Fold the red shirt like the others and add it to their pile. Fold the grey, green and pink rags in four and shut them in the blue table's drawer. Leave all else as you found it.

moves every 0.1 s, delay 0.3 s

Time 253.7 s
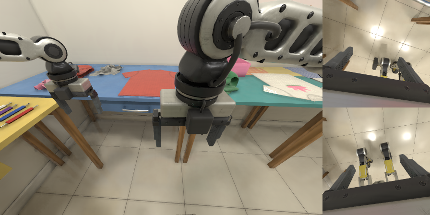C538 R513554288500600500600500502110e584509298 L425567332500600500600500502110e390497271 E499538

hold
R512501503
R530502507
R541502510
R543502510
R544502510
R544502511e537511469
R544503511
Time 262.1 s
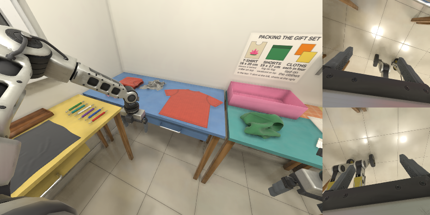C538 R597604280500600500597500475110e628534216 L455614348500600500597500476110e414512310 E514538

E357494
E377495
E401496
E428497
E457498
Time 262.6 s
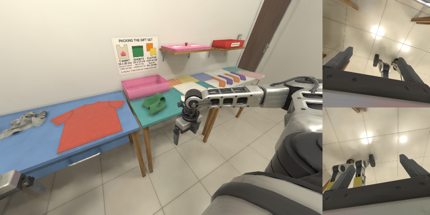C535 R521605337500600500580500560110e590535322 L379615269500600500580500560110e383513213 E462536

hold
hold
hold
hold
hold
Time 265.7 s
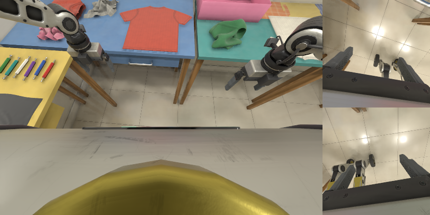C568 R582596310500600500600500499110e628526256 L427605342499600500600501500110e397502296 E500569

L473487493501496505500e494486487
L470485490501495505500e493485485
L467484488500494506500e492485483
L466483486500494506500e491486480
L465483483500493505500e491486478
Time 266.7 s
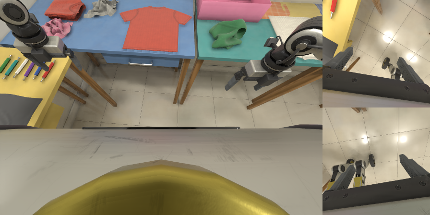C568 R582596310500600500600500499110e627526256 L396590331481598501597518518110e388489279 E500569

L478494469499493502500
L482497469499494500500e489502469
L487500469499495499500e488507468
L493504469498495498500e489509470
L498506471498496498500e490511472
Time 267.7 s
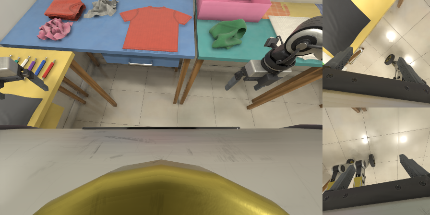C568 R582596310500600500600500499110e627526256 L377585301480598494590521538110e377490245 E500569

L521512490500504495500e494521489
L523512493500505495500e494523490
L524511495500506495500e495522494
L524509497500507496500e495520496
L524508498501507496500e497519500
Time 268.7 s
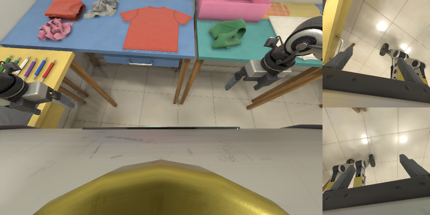C568 R582596310500600500600500499110e628526256 L399598289497600495597504522110e370512234 E500569

L516501502502506499500e499509505
L514500502501506499500e499508506
L512500502501506499500e499506506
L509500502501505500500e499504505
L508499501501504500500e499504505
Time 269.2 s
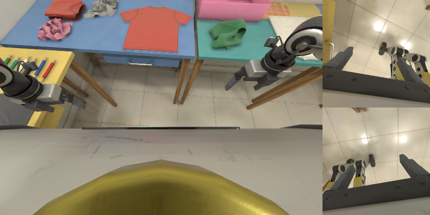C568 R582596310500600500600500499110e627526256 L408599290499600498600501510110e369519237 E500569

L506499501
L504500501501502500500
hold
hold
hold
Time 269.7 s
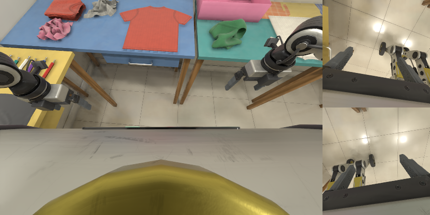C568 R582596310500600500600500499110e627526256 L414598291500600500600500501110e369521240 E500569

hold
R498500499500501501500
R495500498499502503500
R491501497498503505500
R487501496498504507500
R484500496497505509500
R481498495497507512500
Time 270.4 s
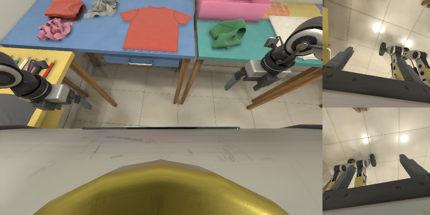C568 R581596310498600499600502498110e628526256 L414599291500600500600500499110e369521240 E500569

R477497495496509514500
R474496495495510515500
R472493496494512516500
R470490497493514518500
R469486499492516520500
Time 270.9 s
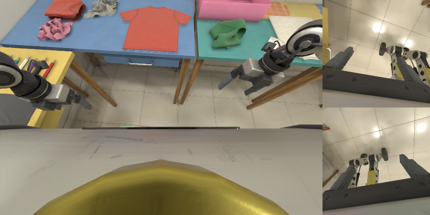C568 R571596307478598495597521486110e628526255 L414599291500600500600500499110e369521240 E500569

R468483502491518521500
R469480506490520522500
R471476510489522523500
R474473514488525523500
R478471519486526523500
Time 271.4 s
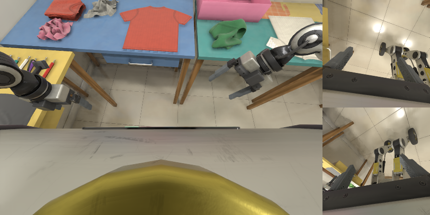C568 R555589307445583494576547456110e628527254 L414599291500600500600500499110e369521240 E500569

R484470524484527524500
R491471530482530524500
R498472535480532524500
R504474539477534525500
R512478544471538527500
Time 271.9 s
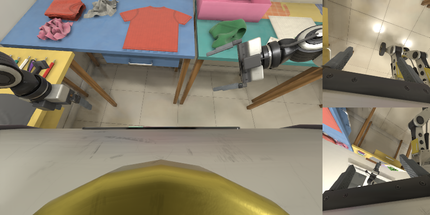C568 R542574316415552511522553418110e628527252 L414599291500600500600500499110e369521240 E500569

R520483547464541530500
R525489545461542532500
R527496539461540533500
R528503531462538534500
R529508525463536535500
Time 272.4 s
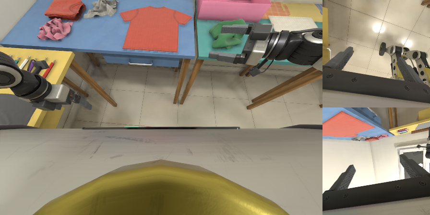C568 R546562338419526553445498416110e628527251 L414599291500600500600500499110e369521240 E500569

R529513518464536534500
R529518511465536533500
R528522504467536533500
R527526498469537531500
R524527492470537529500
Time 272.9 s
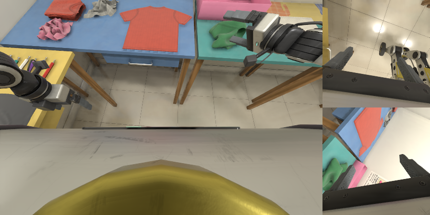C568 R562564354452533581440420497110e628526252 L414599291500600500600500499110e369521240 E500569

R520528486471537528500
R517528480472536525500
R514527476473535522500
R511524473475534519500e500497505
R509521470477533516500
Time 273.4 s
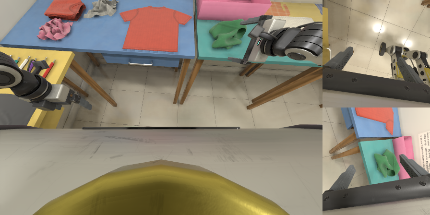C568 R576578352481562576515425564110e628527253 L414599291500600500600500499110e369521240 E500569

R507518469478531514500
R505516468479529512500
R503512469480527509500
R501509469481525506500
R501507471483522504500
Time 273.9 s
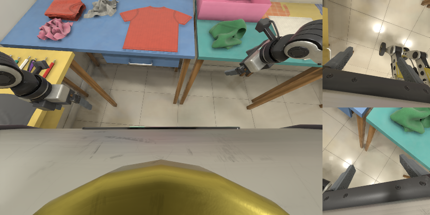C568 R581590338495585552573468561110e628527254 L414599291500600500600500499110e369521240 E500569

R500505473485520503500
R500503476487517502500
R499502479489514501500
R499501483490512501500
R500500486492509501500
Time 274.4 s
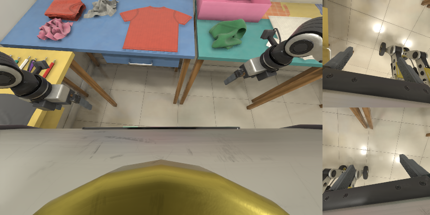C568 R582596320499598518598497522110e628527255 L414599291500600500600500499110e369521240 E500569

R500500490494507500500
R500500493497504500500
R500500497498502500500
hold
hold
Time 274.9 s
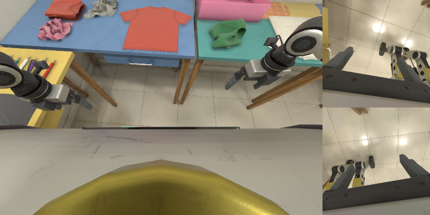C568 R582596311500600501600500501110e627527256 L414599291500600500600500499110e369521240 E500569

B503500503
B512500513
B525501529
R499501502 L500500501 B538502544
B549502556
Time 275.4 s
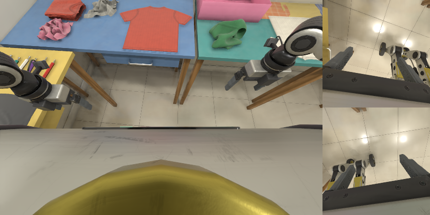C568 R582596310500600500600500499110e627527256 L414599291500600500600500499110e369521240 E500569

R499500501 L499501500 B556503564
B560504569
B560504569
B556503566
B550503558
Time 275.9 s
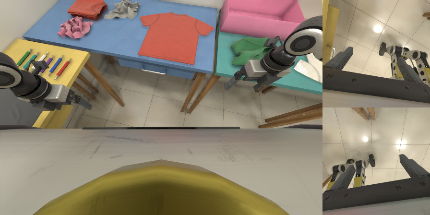C568 R582596310500600500600500499110e627527256 L414598291500600501600500499110e369521240 E500569

L500499499 B541502547
B529501534
B515500518
R501499498 L501499499500500500500 B506500502
L501499500 B509500486
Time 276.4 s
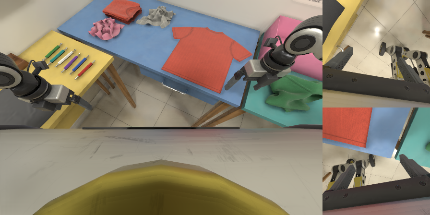C568 R582596310500600499600500499110e627527256 L414599291500600500600500499110e369521239 E500569

B519500471
R501502501 L501501503 B531499458
R501501500500500500500 B541498446
B548497437
B552497431
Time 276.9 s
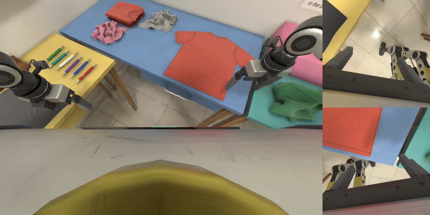C568 R582596310500600500600500499110e628527256 L415598292500600500600500499110e369521240 E500569

L500500501 B553497429
B552497429
B550496432
B545497438
B538498447
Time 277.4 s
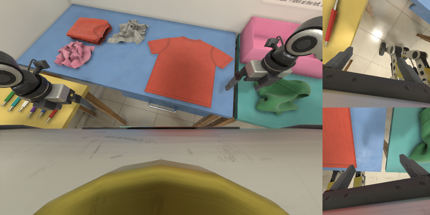C568 R582596310500600500600500499110e628527255 L415599292500600500600500499110e369522247 E500569

R500500499 B530499459
B520499473
R500500500 L500500499 B509500488
R499499500 L499500498
L499500497
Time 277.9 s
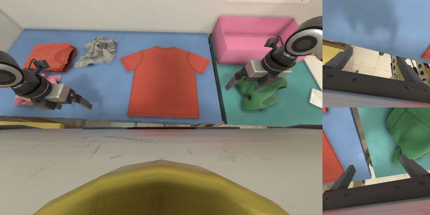C568 R582596310500600500600500499110e628527255 L415599292500600500600500499110e369522240 E500569

L500500499
hold
hold
hold
E504494
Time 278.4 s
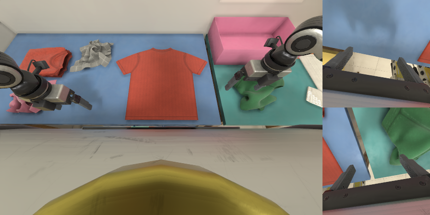C568 R582596310500600500600500499110e628527256 L414599291500600500600500499110e369521240 E500569

E518475
E536450
E547435
E542441
hold
hold
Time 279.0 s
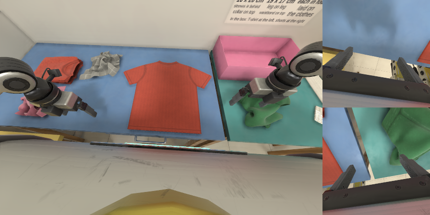C561 R588598300500600500599500490110e629529242 L420600296500600500600500490110e370523249 E505562

hold
hold
hold
hold
hold
R483501510502498500495 L507500498501506499495
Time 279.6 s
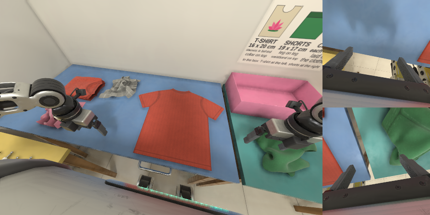C552 R595600286500600500598500478110e628531223 L427603303500600500598500478110e372526262 E512552

R465502521505496500490 L514501496502513497490
R458502525506495500500 L517501496503515496500
R459501525506494500495 L517501496503515497495
R459501524506494501500 L518501496502515497500
R459502524506495501495 L518501496502515497495
R459502525506495500500e485507540 L516501496502515497500
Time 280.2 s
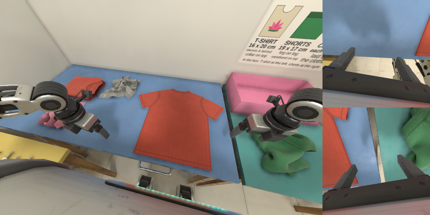C552 R581601295500600507599501484095e627535234 L433603301504600503592497461095e372526263 E512552

R461501523506495500500e484505537 L512501498502511497500
R476500514e490504521 L506501500501505498500
R492500504e497502506
Re501500499
hold
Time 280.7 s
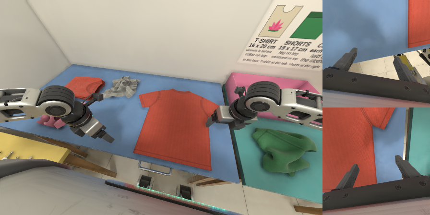C552 R560602307498599517600503494090e620540255 L441604299510599505580495440090e373528266 E512552

L499500500
hold
R491501505501499500496 L503501501500502500496
R475503515504497500500 L509503502501507499500
R463504521505495500497 L513505503502511498497
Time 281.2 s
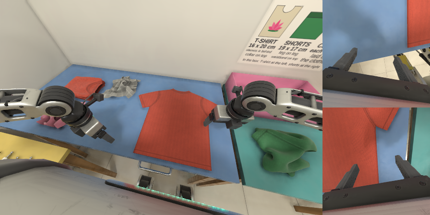C551 R559602308498598517600503494090e619540257 L441604299511599505580494440090e373528267 E512552

R459504522505495500500 L514505503503512498500
R460503523505495500496 L514505502503511498496
R460503523506495500500 L515505502502511498500
R460503522506495501496 L515504503502512498496
R459504522505495501500e468503525 L514504503502512499500
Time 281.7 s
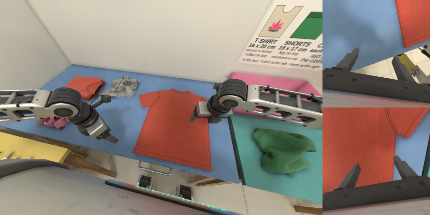C552 R545603316497597523600503500083e610544269 L446605300513599506570495429083e375531271 E512552

R459503522505495500497 L514505503502511499496
R460503523506496500500 L514505503502511498500
R460503522506496501496 L514505502502511498497
R460503522506495501500 L514505502503511498500
R460503522506495500496 L514504502503511498496
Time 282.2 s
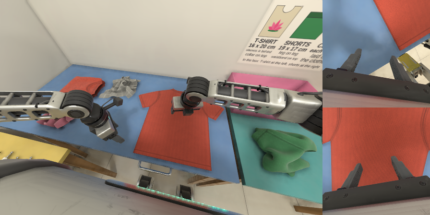C552 R521605330494594533599502510072e593547284 L455608302518598506551496414071e378535278 E512552

R460504522506495500500 L514504502502511498500
R460503522505495500496e462500510 L514505503502512498496
R460503523505495500500e461498508 L514505503502512498500
R465504522505495501496e465500505 L513505498502512498496
R474508519504496501500 L512506492501513498500
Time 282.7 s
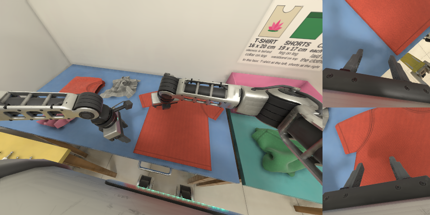C551 R499607342491590542598501519060e573551292 L463611303523597506532498405060e381539284 E512552

R481510517504497501495 L510507487500514498495
R483511516504497501500 L510507486500514498500e505503506
R484511516503496501496 L509507485500514498496
R483511517503496501500 L510507486500514498500
R483511517503497501495 L509507486500514498495
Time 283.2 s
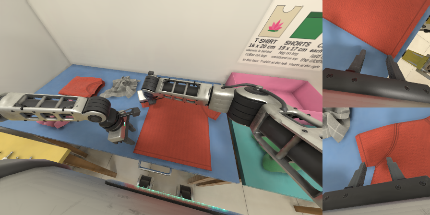C551 R483611353487587548596500527051e555551294 L469614300527596502507500400051e385543288 E512552

R482511516503497501500 L509507486500514498500
R486508513502497501500 L507505489500511499500
L503503495
hold
R500500500
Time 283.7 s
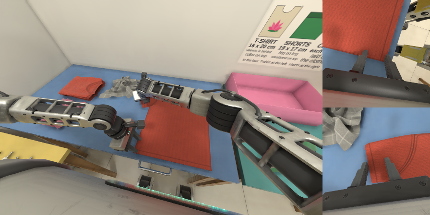C551 R474617362482584551594500533042e541554292 L474618292530595494481500402042e388546291 E512552

L500499500
hold
L500500500
R501501500 L500501500
R503507503 L499507500
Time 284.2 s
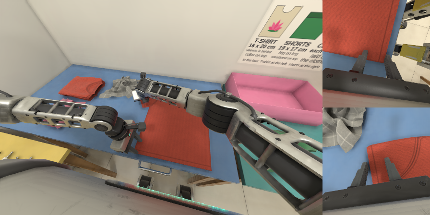C551 R473618363482584551594500534042e538554291 L474619291530595493479500402042e389547291 E512552

R505513505 L499512499
R503512504 L499510499
R501507502 L500506500
R501507500 L500507500
R501509500 L499508500
hold
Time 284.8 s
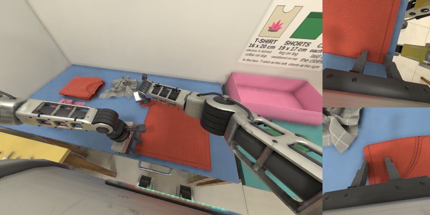C551 R474621364481584551594500534042e537556290 L474622291530595494479500402042e389548291 E512552

hold
R501503500 L500503500
R502498500 L500498500
R503497501 L500497503
R505498502 L501498505
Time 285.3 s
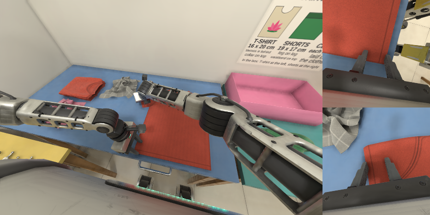C551 R474621365481583552594500534042e536556290 L474622292530595494479500402042e389548292 E512552

R503502501 L501501504
R501504501 L501504502
R500503500 L500503500
R500502500500500500495 L500502500500500500495
R501502500 L500502501
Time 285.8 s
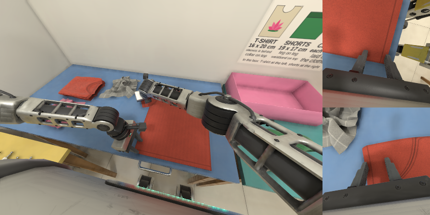C551 R476621365482584551594500534042e538556290 L474621292530595493479500402042e389548292 E512552

R503502500500500500494 L500502503500500500493
R504502501 L500502504
R504502502500500500495 L500502504500500500494
R504502502 L501502504
R504502501500501499494 L501502504500500500494
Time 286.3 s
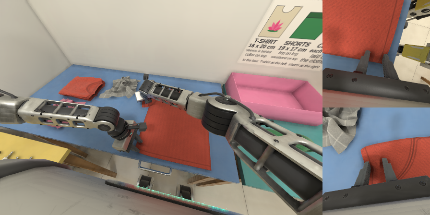C551 R476621365481584552594500534031e538556290 L475622293530595493479500402032e389548292 E512552

R504502502 L501502504
R504502502499500500495 L500502504501500500495
R504502502 L500502505
R505502501500500500495 L500502505500500500494
R504502501 L501502504
